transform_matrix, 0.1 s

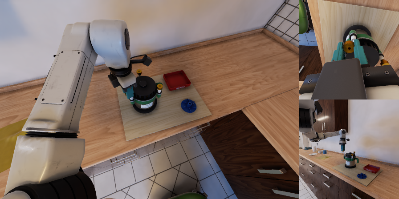R 784 200 225, 0 0 -100, 94 35 0, 25. Base. Head -14 59. Camera 508 178 601, 50 -13 -86, -25 -97 0
matrix: -0.349 0.937 0.002 0.784 0.937 0.349 0.003 0.200 0.002 0.003 -1.000 0.225; gripper: 0.025
base: 0.000 0.000 0.000
head: -0.250 1.026

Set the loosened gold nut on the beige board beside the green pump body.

matrix: 0.145 0.989 0.000 0.758 0.989 -0.145 -0.002 0.213 -0.001 0.001 -1.000 0.221; gripper: 0.000
head: -0.248 1.025
